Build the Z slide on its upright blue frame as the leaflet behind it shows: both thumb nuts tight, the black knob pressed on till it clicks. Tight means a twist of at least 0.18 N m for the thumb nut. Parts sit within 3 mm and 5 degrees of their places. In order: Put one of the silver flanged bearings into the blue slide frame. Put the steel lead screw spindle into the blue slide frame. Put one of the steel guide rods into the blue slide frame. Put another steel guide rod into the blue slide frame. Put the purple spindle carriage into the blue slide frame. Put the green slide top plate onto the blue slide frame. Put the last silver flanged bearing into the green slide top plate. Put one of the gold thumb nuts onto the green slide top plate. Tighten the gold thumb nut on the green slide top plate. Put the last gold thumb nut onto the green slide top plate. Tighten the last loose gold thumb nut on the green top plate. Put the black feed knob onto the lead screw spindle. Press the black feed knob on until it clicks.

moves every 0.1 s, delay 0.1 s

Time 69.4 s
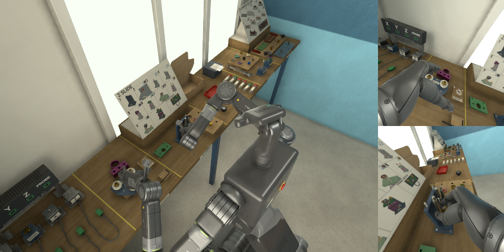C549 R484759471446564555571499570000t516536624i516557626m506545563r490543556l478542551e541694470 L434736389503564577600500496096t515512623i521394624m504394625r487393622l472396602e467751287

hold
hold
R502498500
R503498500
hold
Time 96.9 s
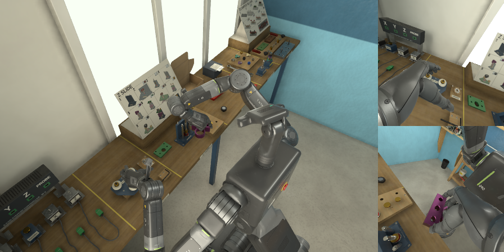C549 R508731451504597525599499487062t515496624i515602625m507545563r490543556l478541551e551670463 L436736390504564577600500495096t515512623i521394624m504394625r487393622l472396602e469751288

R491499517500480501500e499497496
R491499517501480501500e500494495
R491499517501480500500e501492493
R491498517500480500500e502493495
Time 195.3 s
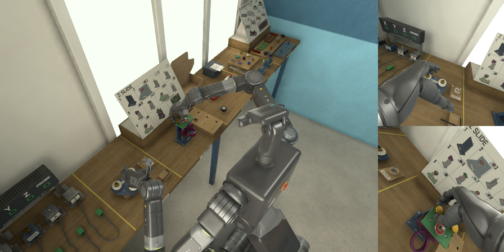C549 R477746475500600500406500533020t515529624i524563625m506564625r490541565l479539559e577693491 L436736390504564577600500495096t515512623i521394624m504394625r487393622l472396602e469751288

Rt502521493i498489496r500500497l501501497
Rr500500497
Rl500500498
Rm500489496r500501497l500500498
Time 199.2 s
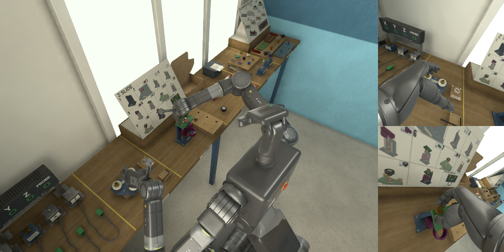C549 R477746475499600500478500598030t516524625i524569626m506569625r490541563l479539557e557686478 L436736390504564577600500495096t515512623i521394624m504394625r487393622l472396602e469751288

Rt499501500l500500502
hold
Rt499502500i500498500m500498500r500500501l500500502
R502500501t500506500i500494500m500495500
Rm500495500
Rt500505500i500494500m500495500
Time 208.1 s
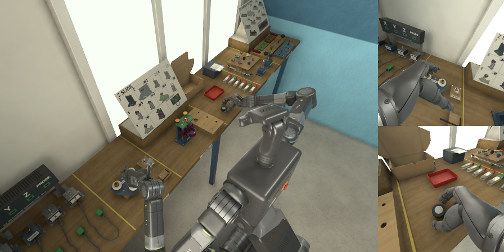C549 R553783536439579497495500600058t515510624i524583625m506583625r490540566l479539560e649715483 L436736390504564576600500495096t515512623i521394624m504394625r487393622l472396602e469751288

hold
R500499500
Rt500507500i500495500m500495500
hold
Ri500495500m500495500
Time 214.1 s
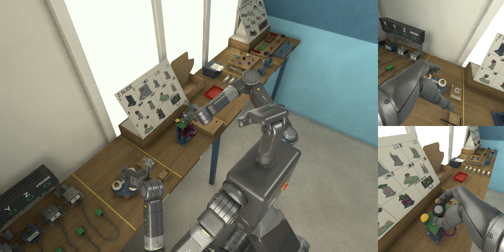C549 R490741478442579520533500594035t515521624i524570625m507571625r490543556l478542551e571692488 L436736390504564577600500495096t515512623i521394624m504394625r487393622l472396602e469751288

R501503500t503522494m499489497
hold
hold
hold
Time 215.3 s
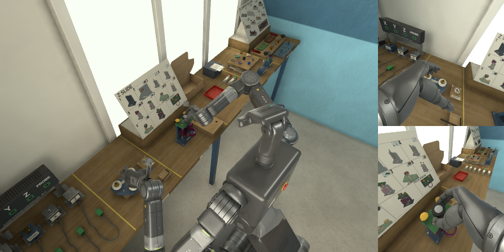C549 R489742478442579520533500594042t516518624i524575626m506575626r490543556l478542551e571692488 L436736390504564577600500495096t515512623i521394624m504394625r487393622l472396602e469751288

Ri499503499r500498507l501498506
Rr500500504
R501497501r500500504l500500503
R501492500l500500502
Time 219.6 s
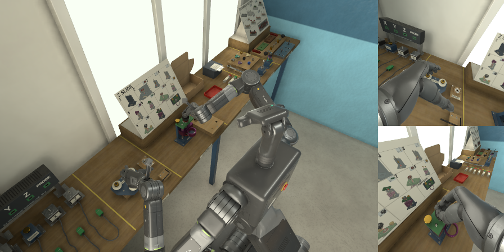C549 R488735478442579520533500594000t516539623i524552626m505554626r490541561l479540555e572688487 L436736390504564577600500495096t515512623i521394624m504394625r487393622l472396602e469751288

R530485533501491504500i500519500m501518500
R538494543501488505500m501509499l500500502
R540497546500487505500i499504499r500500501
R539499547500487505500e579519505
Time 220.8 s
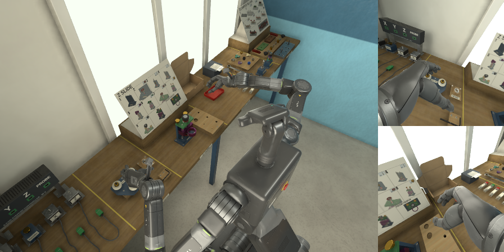C549 R526729525427568492489501599041t516519625i524575626m506574626r490540566l478539559e640707488 L436736390504564577600500495096t515512623i521394624m504394625r487393622l472396602e469751288

R504500506
hold
hold
hold
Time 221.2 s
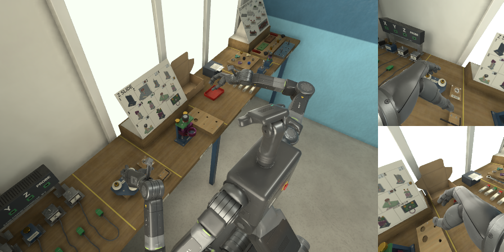C549 R529729529426566489486500599041t516519625i524575626m506574626r490540566l478539559e643708486 L436736390504564576600500495096t515512623i521394624m504394625r487393622l472396602e469751288

hold
hold
R498500499
hold
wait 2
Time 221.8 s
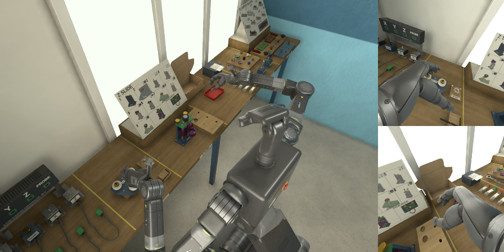C549 R529729529426566490486500599041t516519625i524575626m506574626r490540566l478539559e643708486 L436736390504564576600500495096t515512623i521394624m504394625r487393622l472396602e469751288

hold
hold
hold
hold
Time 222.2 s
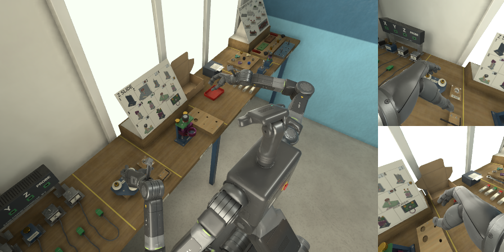C549 R529729529426566490486500599041t516519625i524575626m506574626r490540566l478539559e643708486 L436736390504564576600500495096t515512623i521394624m504394625r487393622l472396602e469751288

hold
hold
hold
hold
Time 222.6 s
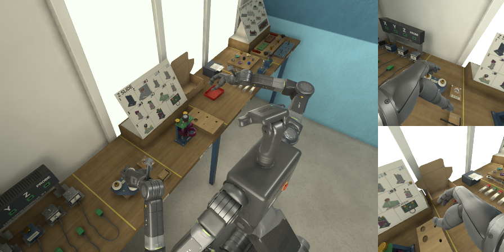C549 R529729529426566489486500599041t516519625i524575626m506574626r490540566l478539559e643708486 L436736390504564576600500495096t515512623i521394624m504394625r487393622l472396602e469751288

done
